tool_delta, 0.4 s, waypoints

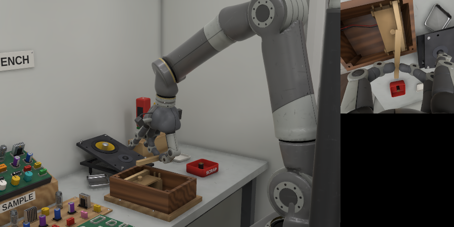R -32 438 1283, -10 99 13, -62 -17 77, 8, tips 0 -17 157, 30 108 170, 0 14 159, -30 106 171. Base. Camera 1341, 0 23 97, 100 -1 0

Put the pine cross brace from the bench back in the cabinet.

R548477512499506469492t500503498i500500500m500495497r500502499 B500500500
